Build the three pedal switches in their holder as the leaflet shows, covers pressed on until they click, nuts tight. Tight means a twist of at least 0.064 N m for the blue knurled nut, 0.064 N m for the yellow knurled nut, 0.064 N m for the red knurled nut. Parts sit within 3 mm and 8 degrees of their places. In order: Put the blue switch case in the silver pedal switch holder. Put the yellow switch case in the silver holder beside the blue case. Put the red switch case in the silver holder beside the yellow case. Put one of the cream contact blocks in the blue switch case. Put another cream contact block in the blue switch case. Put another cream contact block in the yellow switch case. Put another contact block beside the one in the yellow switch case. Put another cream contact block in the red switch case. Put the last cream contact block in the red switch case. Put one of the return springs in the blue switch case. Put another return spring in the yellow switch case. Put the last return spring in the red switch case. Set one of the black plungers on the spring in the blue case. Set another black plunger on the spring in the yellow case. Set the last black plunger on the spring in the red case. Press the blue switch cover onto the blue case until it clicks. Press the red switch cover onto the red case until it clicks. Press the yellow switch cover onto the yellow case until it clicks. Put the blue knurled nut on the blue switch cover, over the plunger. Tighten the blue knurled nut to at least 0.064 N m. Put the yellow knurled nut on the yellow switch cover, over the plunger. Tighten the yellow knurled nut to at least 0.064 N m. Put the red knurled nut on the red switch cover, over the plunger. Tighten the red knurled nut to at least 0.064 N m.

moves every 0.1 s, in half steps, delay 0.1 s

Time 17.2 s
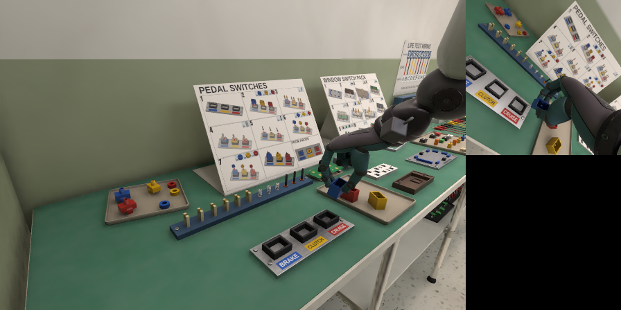C522 R554562360500599512434491575017t515532624i524564625m506564625r490542557l478541552e577427316

R391500414512510498500
R391500414512510498500
R395506416510510498500
R403512422510508498500
R425524437508506498500
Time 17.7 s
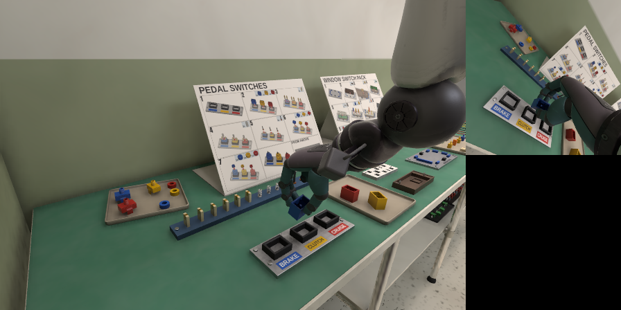C522 R530562342503598520439486578017t515532624i524564625m506564625r490542556l478542551e552427313

R450534456506504500500
R475532477504504500500
R490520490
hold
hold
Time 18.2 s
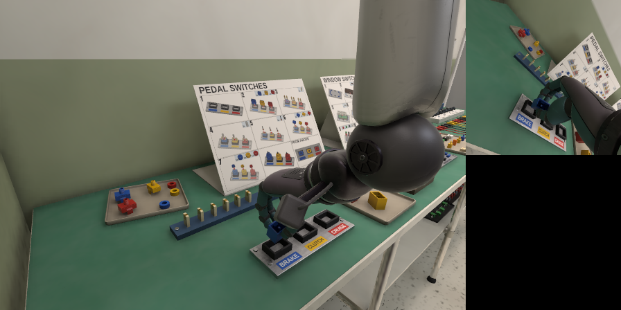C522 R521568335504597524442483579017t515532624i524564625m506564625r490542556l478542551e535435314

R502500500
hold
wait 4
R502500498496502496500
R498502498486506489500
R496504496483506487500
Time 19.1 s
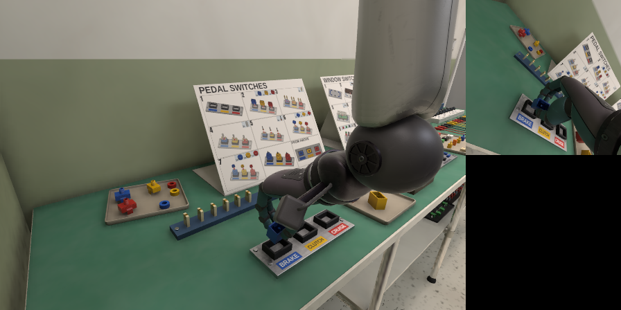C522 R522568335505597523442484580017t515532624i524564625m506564625r490542556l478542551e535435314

R496504498488504490500
R500508496
R502510500
R500510498
R498506496
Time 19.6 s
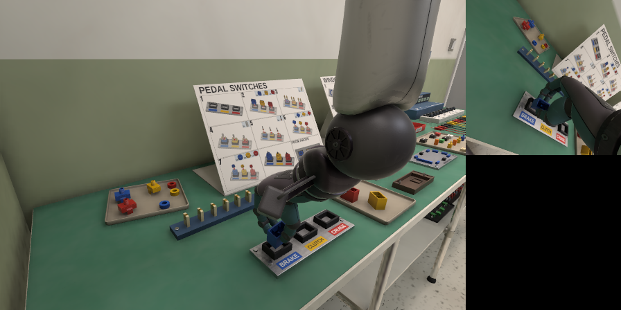C522 R521570334511598515443494582017t515532624i524564625m506564625r490542556l478542551e534433310

R498504494498500500500
R500502492496500500500
R502502496492500502500
R502502498484500503500
R504504502480500505500
